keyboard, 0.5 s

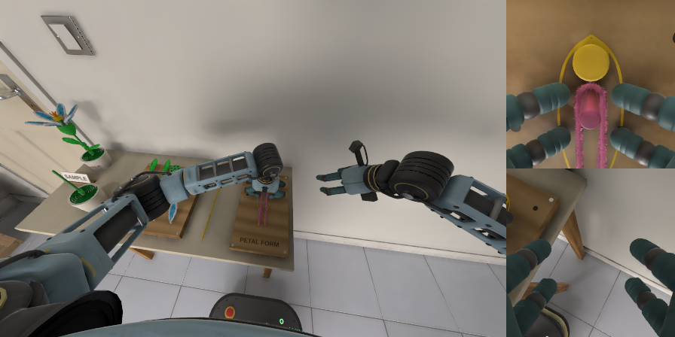R 237 403 310, -22 79 58, 94 0 35, 60, tips 19 -38 131, 19 38 131, -19 38 131, -19 -37 131. L 41 525 346, 2 98 20, 99 1 -13, 26, tips 19 21 109, 19 -21 109, -19 -22 109, -19 23 108. Base. Head 7 48. Camera 522, 0 75 66, 100 0 0

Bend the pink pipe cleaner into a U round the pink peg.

L> r38 middle 0 2 1 ring 0 -1 1
